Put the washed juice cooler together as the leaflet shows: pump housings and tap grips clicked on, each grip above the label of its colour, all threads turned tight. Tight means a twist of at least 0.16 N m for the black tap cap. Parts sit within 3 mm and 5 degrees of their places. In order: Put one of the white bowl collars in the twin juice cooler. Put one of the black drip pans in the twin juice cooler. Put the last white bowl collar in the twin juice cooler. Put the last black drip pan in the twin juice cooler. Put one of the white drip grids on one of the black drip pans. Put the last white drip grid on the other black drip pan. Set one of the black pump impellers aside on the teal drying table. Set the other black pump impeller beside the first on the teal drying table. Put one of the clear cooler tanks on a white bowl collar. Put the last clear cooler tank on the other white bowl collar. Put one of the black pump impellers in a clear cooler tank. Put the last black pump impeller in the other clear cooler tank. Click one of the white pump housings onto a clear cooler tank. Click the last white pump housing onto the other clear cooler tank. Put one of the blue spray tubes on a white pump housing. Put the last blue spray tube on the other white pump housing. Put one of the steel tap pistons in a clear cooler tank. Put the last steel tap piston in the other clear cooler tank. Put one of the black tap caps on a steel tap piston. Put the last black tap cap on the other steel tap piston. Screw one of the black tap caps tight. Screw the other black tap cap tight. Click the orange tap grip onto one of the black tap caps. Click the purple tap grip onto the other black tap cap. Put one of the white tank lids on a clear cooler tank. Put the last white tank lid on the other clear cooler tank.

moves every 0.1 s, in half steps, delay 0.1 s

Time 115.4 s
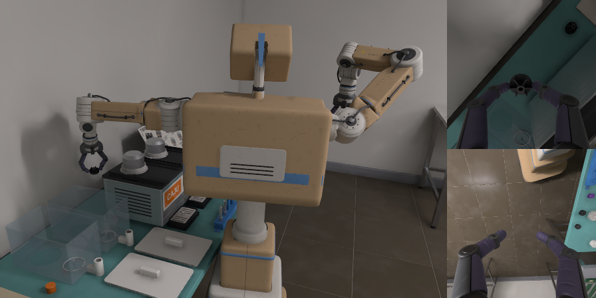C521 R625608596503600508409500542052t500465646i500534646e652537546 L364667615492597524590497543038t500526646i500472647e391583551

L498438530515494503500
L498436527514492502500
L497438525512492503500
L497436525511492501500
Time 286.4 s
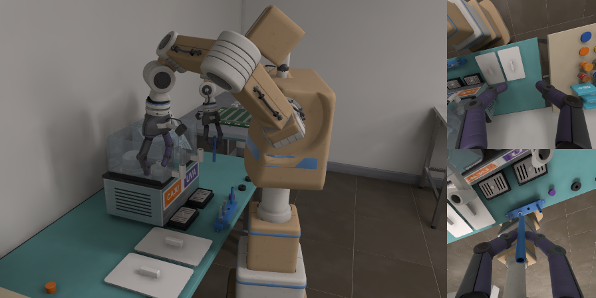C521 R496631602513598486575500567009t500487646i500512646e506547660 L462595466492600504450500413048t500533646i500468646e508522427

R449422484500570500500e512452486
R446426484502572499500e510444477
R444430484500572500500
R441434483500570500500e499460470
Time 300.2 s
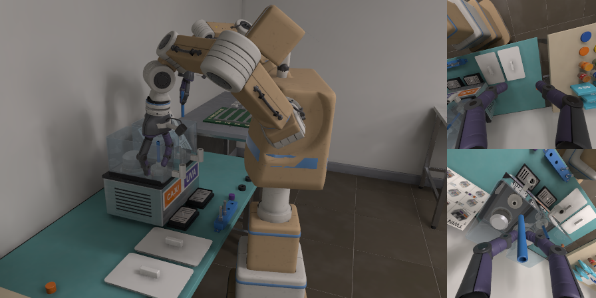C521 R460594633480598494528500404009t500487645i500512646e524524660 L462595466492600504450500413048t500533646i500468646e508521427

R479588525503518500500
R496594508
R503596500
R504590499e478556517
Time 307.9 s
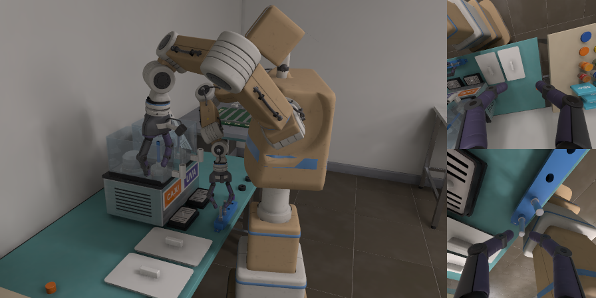C521 R505689576504598479598500518026t500478646i500521646e490588634 L462595465492600504450500413048t500533646i500468646e508522427

R502522503
R503506500
hold
hold
Rt500505500i500496500
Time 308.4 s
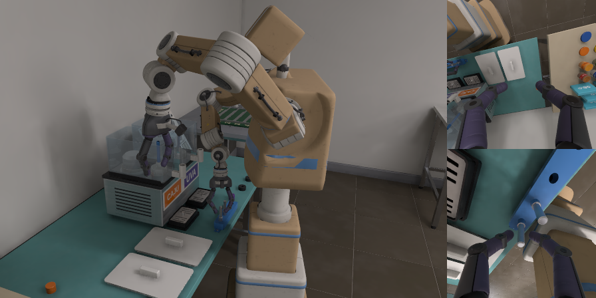C521 R506694576504598479598500518026t500478646i500521646e492593634 L462595465492600504450500413048t500533646i500468646e508522427

hold
Rt500505500i500496500
Rt500505500i500496500
Rt500505500i500496500
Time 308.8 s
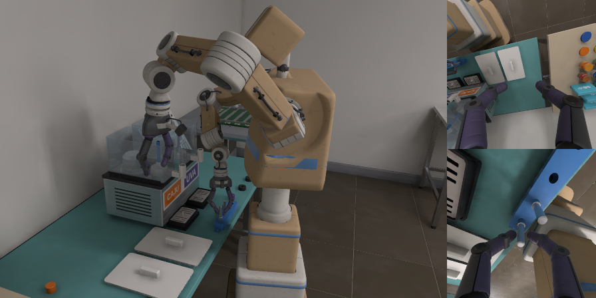C521 R506694576504598479598500518017t500484646i500517646e492593634 L462595465492600504450500413048t500533646i500468646e508522427

Rt500505500i500496500
Rt500505500i500496500
Rt500501500i500499500
Rt500505497i500492497
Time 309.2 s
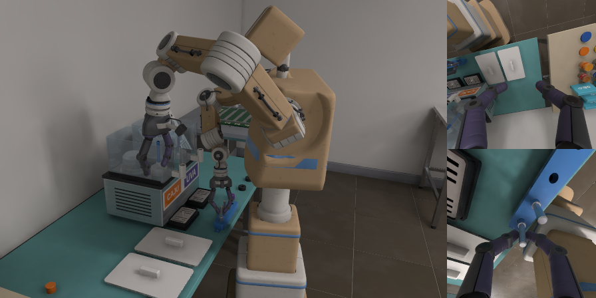C521 R506694576504598479598500518010t500488647i500514647e492593634 L462595465492600504450500413048t500533646i500468646e508522427

Rt500510495i500485493
Rt500513494i500481491
hold
hold
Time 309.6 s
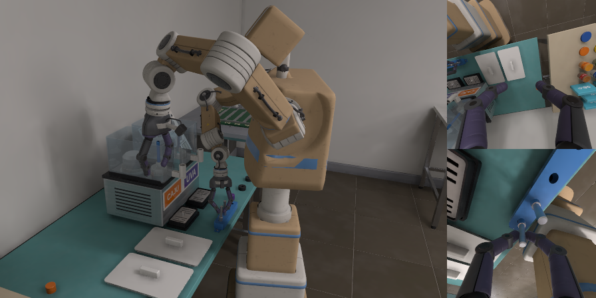C521 R506694576504598479598500518007t500490646i500513646e492593634 L462595465492600504450500413048t500533646i500468646e508522427

R501476502
R501454502
R501444502500502500500
R500442497500508500500
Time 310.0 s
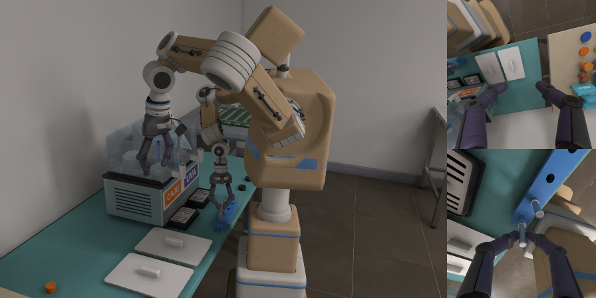C521 R505688576503598479598500518007t500490646i500513646e491590635 L462595465492600504450500413048t500533646i500468646e508522427

R492446481500522500500
R481452464500534500500
R470460450502544499500
R465466443500548497500
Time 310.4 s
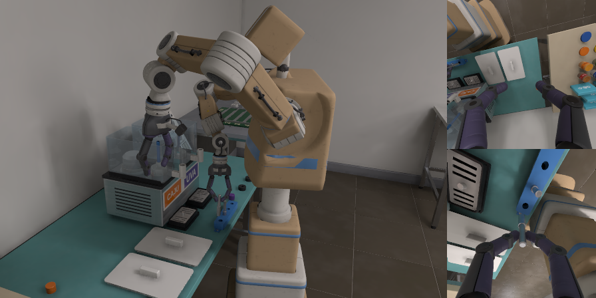C521 R502677571499598479600500499007t500490646i500513646e488583632 L462595465492600504450500413048t500533646i500468646e508522427

R461466444499548498500
R457458450500548500500e486470447
R455448456500550500500e489462450
R455442466500550500500e492458461
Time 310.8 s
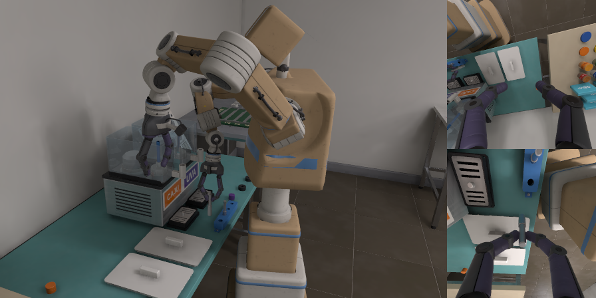C521 R493669559493598480593499464007t500490646i500513646e484579620 L462595465492600504450500413048t500533646i500468646e508522427

R456434476500550500500e493450472
R458426482500550500500
R459420494500548500500
R460418504500548500500e504432492
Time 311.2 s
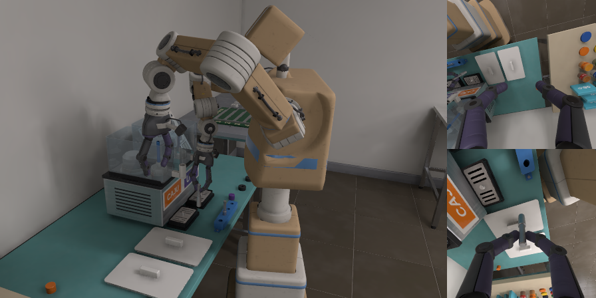C521 R483655554487598484574499433007t500490646i500513646e483568613 L462595465492600504450500413048t500533646i500468646e508521427

R463416514500550500500e509414498
R466416522498548501500e515410503
R468418531498548501500e518420513
R471424541499548498500e523428520
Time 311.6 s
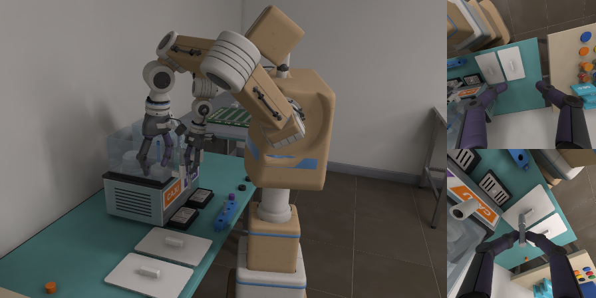C521 R474637557481598489545499411007t500490646i500513646e485551613 L462595465492600504450500413048t500533646i500468646e508521427

R473430550499548498500e527434527
R475434558500550500500e531434529
R481448566500548500500e527452534
R486462570500548500500e521472539
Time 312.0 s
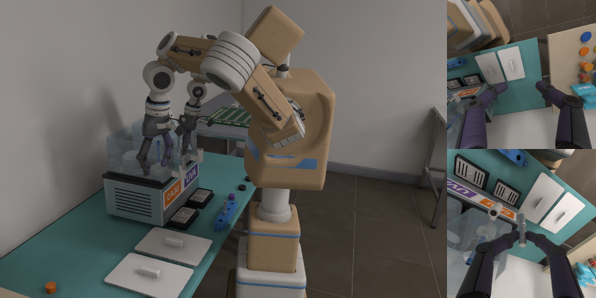C521 R468623568479598496510498401007t500490646i500513646e491536619 L462595465492600504450500413048t500533646i500468646e508522427

R489480573500548500500e520478535
R494498569500546500500e515486529
R498512552500538500500e504502518
R501518530500528500500e495512507
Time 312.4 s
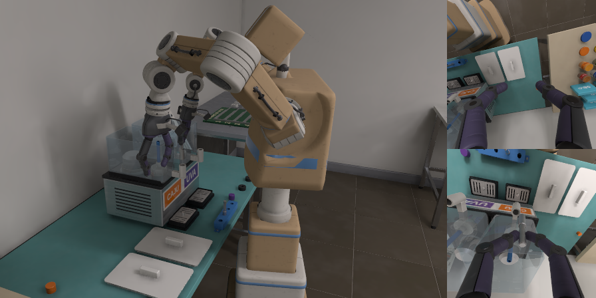C521 R466621583479598503476497403007t500490646i500513646e495531627 L462595465492600504450500413048t500533646i500468646e508522427

R503514513502516499500
hold
hold
hold
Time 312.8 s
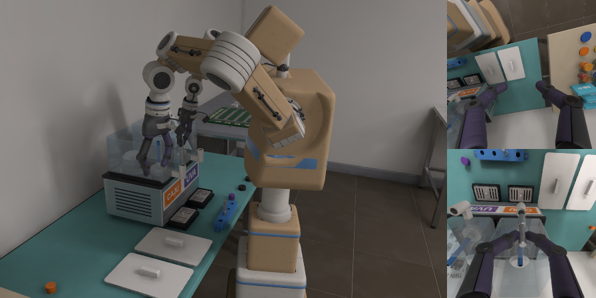C521 R466624585480598505466498406007t500490646i500513646e494532628 L462595465492600504450500413048t500533646i500468646e508522427

R504506505
R504516505
R502524503
R504530502
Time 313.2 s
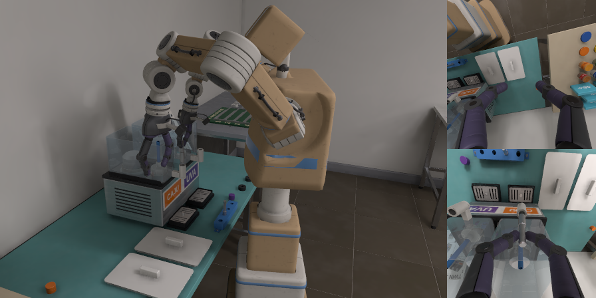C521 R466626586480598505466498406007t500490646i500513646e494533628 L462595465492600504450500413048t500533646i500468646e508522427

R504532502
R504534502
R503538500
R502542503
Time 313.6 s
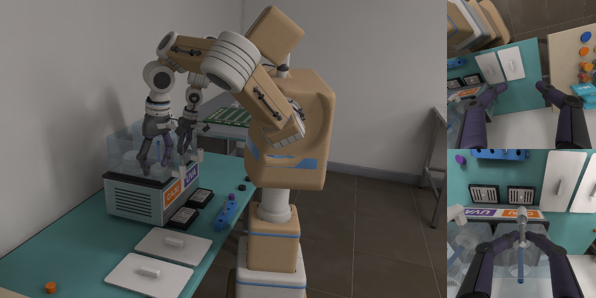C521 R466634585480598505466498406007t500490646i500513646e491538627 L462595465492600504450500413048t500533646i500468646e508522427

R502534503
R504522502
R504510502
hold
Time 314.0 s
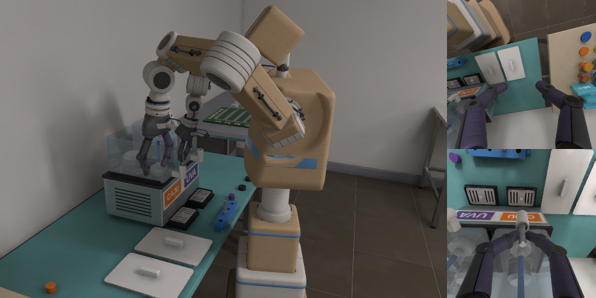C521 R466641586480598505466498406007t500490646i500513646e489544626 L462595465492600504450500413048t500533646i500468646e508522427

hold
hold
R503498500t500506497i500490496
Rt500501500i500499500
Rt500498500i500502500
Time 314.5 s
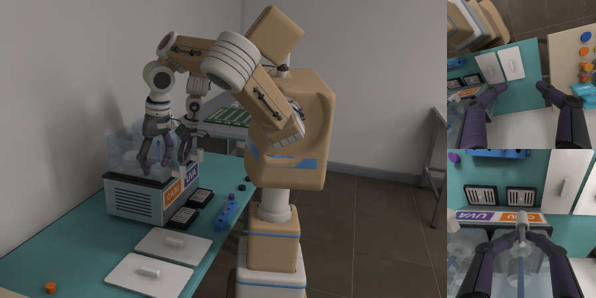C521 R466641585480598505466498406007t500489646i500513646e488544626 L462595465492600504450500413048t500533646i500468646e508522427

Rt500496500i500504500
R502498503t500491500i500507500
Rt500491500i500508500
Rt500494500i500504500
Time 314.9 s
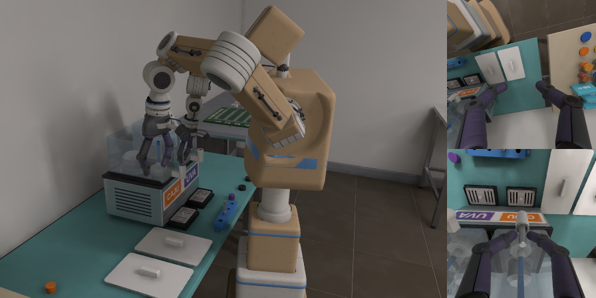C521 R466641586480598505466498406019t500483646i500518646e489544626 L462595465492600504450500413048t500533646i500468646e508522427

hold
hold
hold
hold
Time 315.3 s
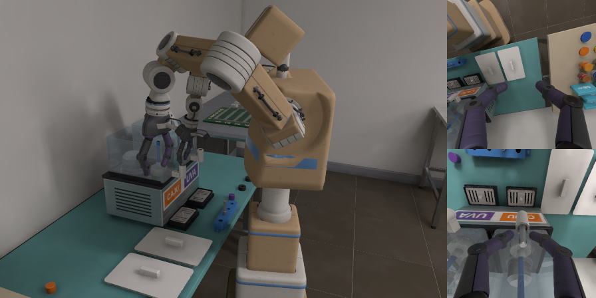C521 R466641586480598505466498406026t500479646i500521646e489544626 L462595465492600504450500413048t500533646i500468646e508522427

R501470502
R504444502500496500500e516462508
R512450503500476500500e520462515
R522478503500452500500
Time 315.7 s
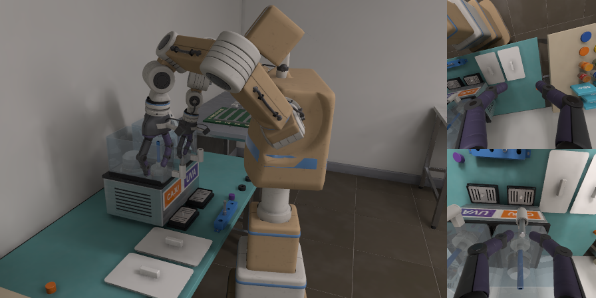C521 R466634586479598504470498405026t500479646i500521646e490540627 L462595465492600504450500413048t500533646i500468646e508522427

R534510504500438500500
R543538506502432499500
R552554507502428499500
R555558505500430500500
